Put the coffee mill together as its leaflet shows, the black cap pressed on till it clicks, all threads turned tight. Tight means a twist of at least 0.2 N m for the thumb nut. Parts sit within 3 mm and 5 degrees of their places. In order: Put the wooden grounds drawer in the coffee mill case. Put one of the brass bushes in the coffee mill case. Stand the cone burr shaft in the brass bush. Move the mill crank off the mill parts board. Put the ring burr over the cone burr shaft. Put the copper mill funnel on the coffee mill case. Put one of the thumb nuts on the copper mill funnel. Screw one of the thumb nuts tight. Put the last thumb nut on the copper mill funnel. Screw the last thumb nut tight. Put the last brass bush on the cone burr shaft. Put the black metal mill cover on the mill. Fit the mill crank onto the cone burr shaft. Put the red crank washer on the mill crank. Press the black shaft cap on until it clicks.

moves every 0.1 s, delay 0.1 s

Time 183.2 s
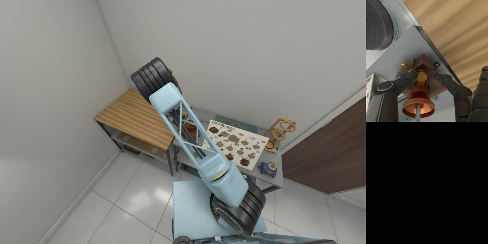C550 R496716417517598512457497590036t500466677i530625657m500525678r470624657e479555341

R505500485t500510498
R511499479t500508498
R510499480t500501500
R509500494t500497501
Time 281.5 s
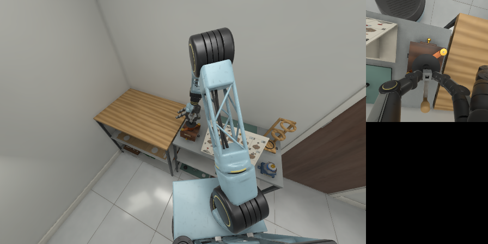C550 R520694423494600496404495528019t500478676i530621660m500521679r470625657e522537350

Rt500514494i500496503m500478490r500493506
Ri500493506m500480491r500492507
Rt500514495i500494505m500480492r500492506
Ri500495503r500492506
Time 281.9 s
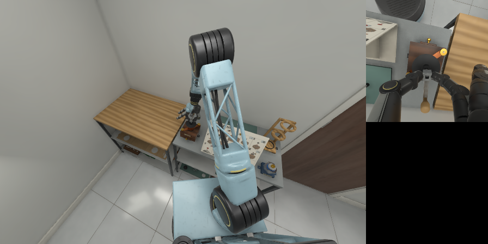C550 R520694423494600496404495528016t500479675i530614666m500519677r470618663e522537350

Rt500514495i500496503r500492506
Ri500498501r500492505
hold
Rt500513495
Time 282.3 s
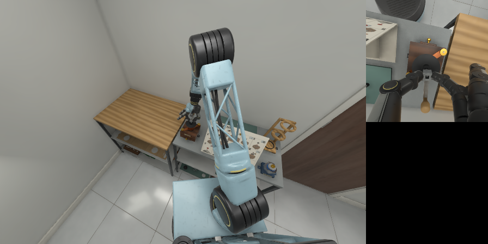C550 R520694423494600496404495528016t500480675i530608671m500519678r470608670e522537350

R500500499501500499500i500497502m500481492r500494503
R500501499503500499500i500494503m500481493r500493504
R499502498505500498500i500495503r500493504
R499503498506500498500
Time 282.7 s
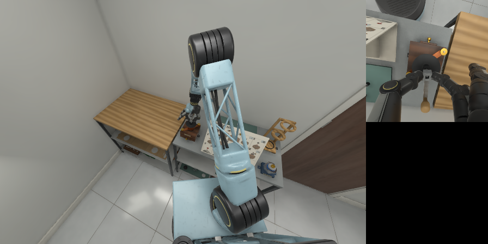C550 R520694423495600499404495528016t500480675i530604672m500519678r470601674e522536350

R499504498505500498500t500512496i500496502r500497501
R500503499504500499500
R500503499
Ri500497501m500482493r500498501
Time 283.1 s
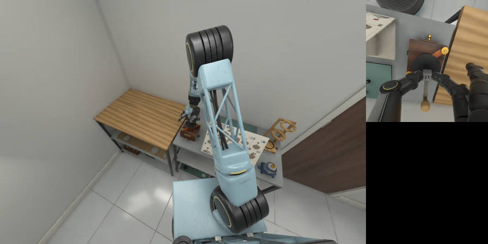C550 R520696422497600506404496527016t500480676i530600674m500519678r470597675e520535347

hold
Ri500497501r500498501
Rt500511496i500497501
Rm500483494
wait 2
R500502500e496501500
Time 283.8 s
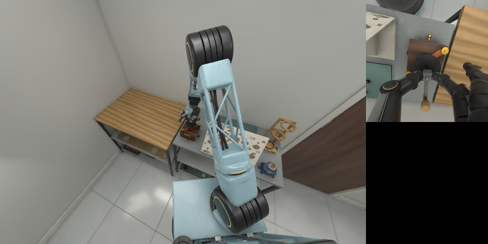C550 R520696422497600506404496527016t500480676i530595676m500519678r470595676e520535347

R501503499500502500500
R500504499500507500500
R500503500500514500500
R500503500500522500500
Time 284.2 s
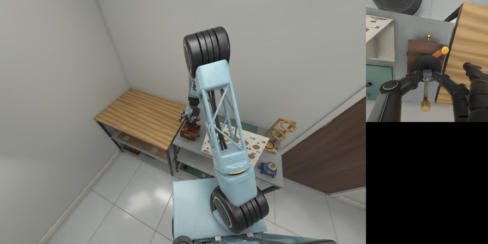C550 R520698422497600506406496534016t500480676i530595676m500519678r470595676e518536348

R500503499500528500500m500484494
R500502499500531500500
R500501499500531500500
R500501500500531500500e472508494
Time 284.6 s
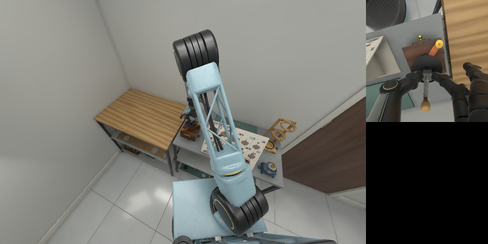C550 R520698422500600507428495570016t500480676i530595676m500520678r470595676e511538347

R500501500500531500500
R499501500500531499500
R500501500500531499500
R500501500500531500500
